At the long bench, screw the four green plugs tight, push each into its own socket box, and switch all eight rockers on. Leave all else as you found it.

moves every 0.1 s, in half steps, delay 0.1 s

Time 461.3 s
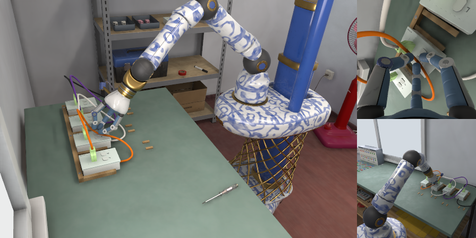C533 R438653469441577474571564530014t500485647i513508647m487507646e526562532

R495522496
R497522501
R497520501m498503502
R497514501i501503501m497506503
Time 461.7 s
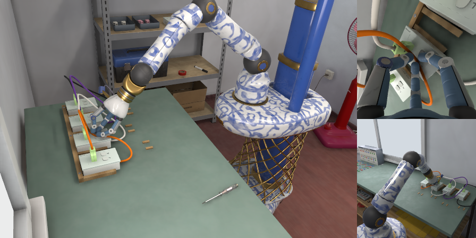C533 R438655469441576474570565530010t500485647i512504645m489502644e525563531

R497496501i501505502m497508504
R502478505m496510505
R525458513i502504501m496510504
R546448520i501500500
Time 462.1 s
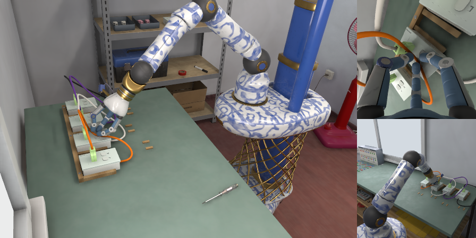C533 R439652469441576474570565530014t500485647i513508647m487508647e526562532

R535464514i500499500m499502501
R515486505m501497499
hold
Rm502496499
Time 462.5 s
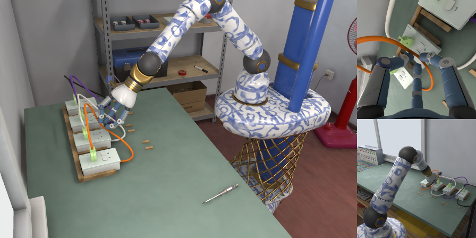C533 R444646472441576474570565530015t500485647i513508647m486509648e532555535

R498502499m501498499
R487512495
R478522490
R472526488
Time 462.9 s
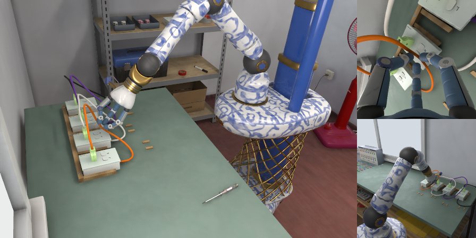C533 R442649471441576474570564530014t500485647i513508647m487508647e530558534

R472528488
R481526493
R489524496
R496522499
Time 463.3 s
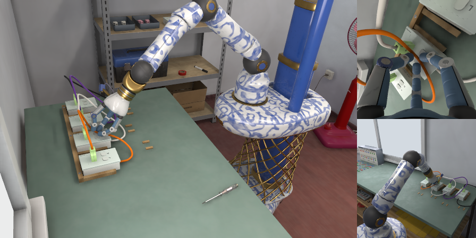C533 R438654469441576474570564530014t500485647i513508647m487507646e526563532

R498526499
R500524500
R498516499i501505502m498505502
R498494499i503507503m497507503
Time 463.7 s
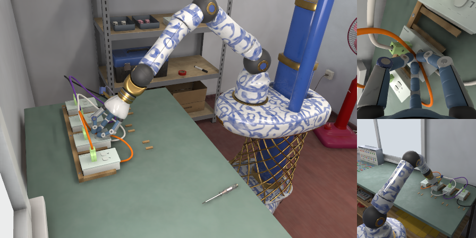C533 R438656469440576474570565530009t500485647i511501644m489502644e526563530

R505472504i503508503m497508504
R526452511i503508503m497508504
R544446520i501502501m499502501
R535464514i499499499m501498499
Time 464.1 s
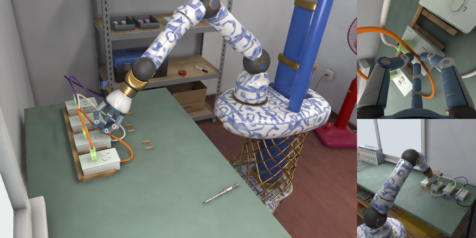C533 R443648471441576474570565530017t500485647i514510648m486510648e531557534

Ri499498499
R502500501
hold
hold
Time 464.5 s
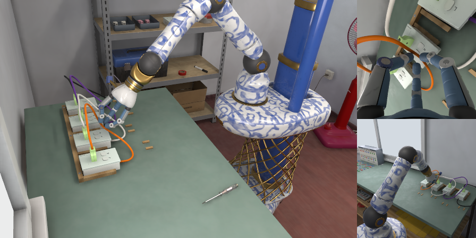C533 R445646472441576474570565530014t500485647i513508647m487508647e532555535

hold
R511486504
R524470511
R539450522
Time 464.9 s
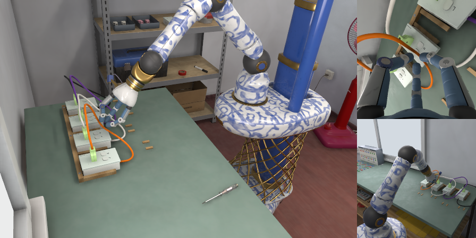C533 R447643473441576474570565530014t500485647i513508647m487508647e535553536

R545440535
R529444555
R504460573
R475480591
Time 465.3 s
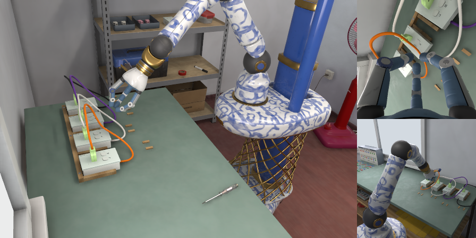C533 R453633481440576474570565530014t500485647i513508647m487508647e543546542

R459494598
R447508585
R441524564
R439546529500502500500
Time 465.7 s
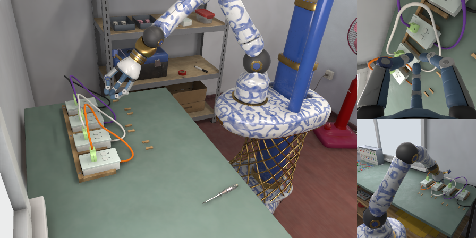C533 R443634501441577474570564530014t500485647i513508647m487508647e539548557

R439560500
R450554485
R467540486
R484518492
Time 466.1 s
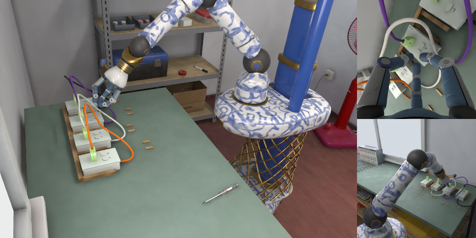C533 R433644500441577474571564530014t500485647i513508647m487508647e530555555

R495506496
hold
hold
hold
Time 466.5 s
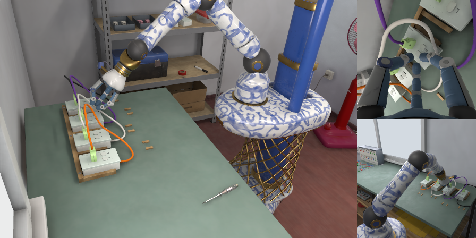C533 R431645499441577475570564530014t500485647i513508647m487508647e528557554

R491510497
R481522493
R475530491
R477528492
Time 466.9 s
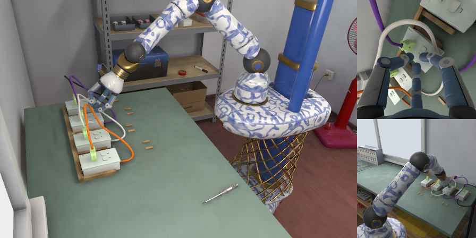C533 R428649498441577475570564530014t500485647i513508647m487508647e525561552

R485526495
R491524497
R496524499
R498526499
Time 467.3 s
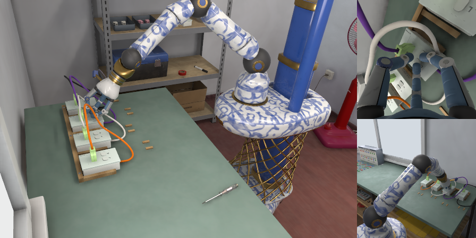C533 R426654497441576475570564530014t500485647i513507647m487507647e522564551

R500520500
R500512500
R502490501i501505502m498506502
R507468505i501506503
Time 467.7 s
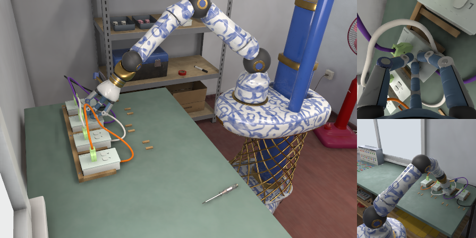C533 R426655497441576475570565530011t500485647i512505646m488505646e522564550

R527450514i501506502m498505502
R544446520i500502500m499500500
R535464514i500499499m500499500
hold
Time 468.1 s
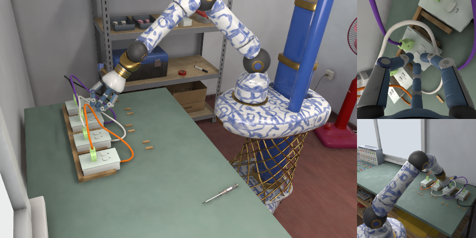C533 R432646500440576475570565530015t500485647i513509647m487509647e527558553

hold
R500500500
hold
hold
R513486507
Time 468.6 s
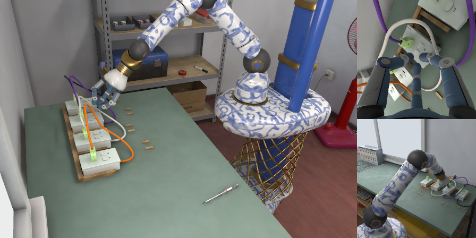C533 R433645500441576475570565530014t500485647i513508646m487508647e529556554

R525470513
R541448523
R547438536
R533444558
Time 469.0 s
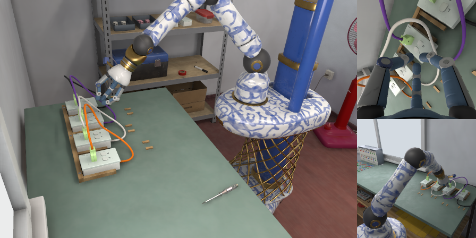C533 R437640503440576475570565530014t500485647i513508646m487508647e535552556

R507460577500498500500
R479478595e507518589
R462492601e489542604
R450508593500498500500e474560599
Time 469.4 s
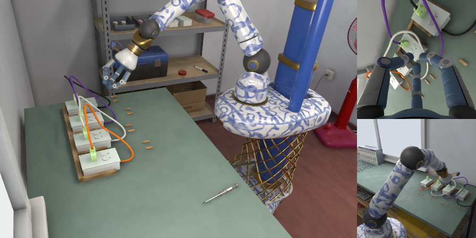C533 R439631520441576475570565530014t500485647i513508646m487508647e541552576

R446522570e463568576
R443542531
R439558500
R448556484
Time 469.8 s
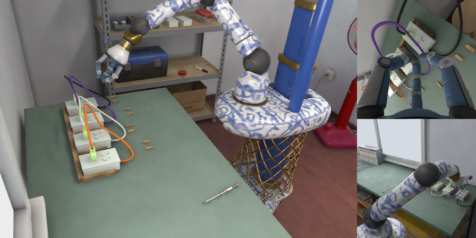C533 R428637532441577474570564531014t500485647i513508646m487508647e531565585

R465540486
R484520490
hold
R501500498500500500500
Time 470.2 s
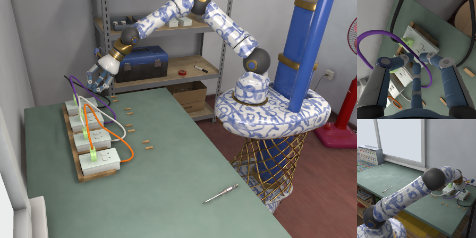C533 R421644530441577474570564531014t500485647i513508646m487508647e526570583

R500500500
hold
R498502499
R489510494
